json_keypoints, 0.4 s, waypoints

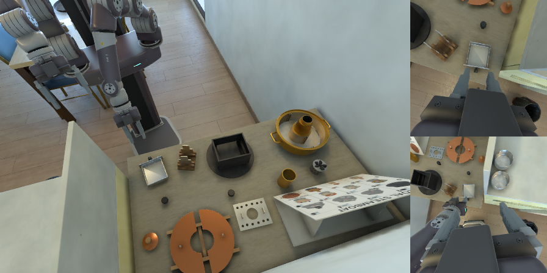R 436 -204 424, 50 4 -87, 8 -100 0, 94. L 507 -89 184, 51 -5 -86, -11 -99 -1, 40. Base. Camera 1078 -59 877, -50 25 -83, 52 86 -5
{"right": {"points": [376.3, -208.7, 527.5, 431.7, -147.1, 423.7, 440.7, -260.7, 423.6]}, "left": {"points": [445.0, -83.9, 286.7, 503.3, -119.3, 183.5, 509.9, -59.3, 184.2]}, "base": [0.0, 0.0, 0.000]}

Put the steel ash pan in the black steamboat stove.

{"right": {"points": [376.5, -208.5, 428.4, 432.0, -146.9, 324.6, 441.0, -260.5, 324.6]}, "left": {"points": [444.3, -83.3, 186.5, 502.6, -118.7, 83.2, 509.2, -58.8, 84.0]}, "base": [0.1, 0.0, 0.000]}
